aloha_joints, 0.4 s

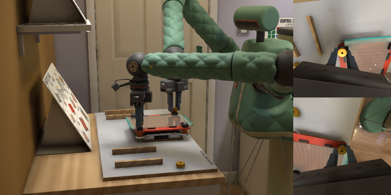R joints 138 -9 -120 100 -39 56 143, 548 300 91, 0 0 -100, -90 -44 0, 26. L joints -50 114 55 106 104 -88 -162, 713 474 91, 0 0 -100, -29 -96 0, 27. Torso joints 485. Base. Camera 872 1803 501, -13 -96 -23, -99 14 -1
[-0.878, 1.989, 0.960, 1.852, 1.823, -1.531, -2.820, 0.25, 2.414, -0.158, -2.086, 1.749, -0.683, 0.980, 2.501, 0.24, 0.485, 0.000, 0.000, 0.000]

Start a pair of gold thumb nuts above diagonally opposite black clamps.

[-0.846, 1.999, 0.914, 1.851, 1.835, -1.511, -2.286, 0.38, 2.316, -0.107, -2.002, 1.754, -0.823, 1.051, 2.065, 0.38, 0.485, 0.000, 0.000, 0.000]
